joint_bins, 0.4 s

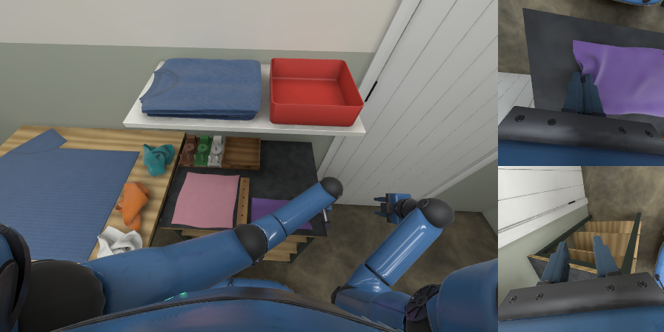R joints 45 3 117 20 -98 -128, 434 -460 111, 48 0 -88, -88 0 -48, 38. L joints -53 38 52 -3 -93 50, 427 -218 16, 1 8 -100, 4 100 8, 5. Torso joints 619. Head 3 54. Camera 102 3 795, 58 3 -81, 5 -100 0

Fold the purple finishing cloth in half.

128 128 128 128 128 128 104 128 128 131 128 126 128 14 128 128 128
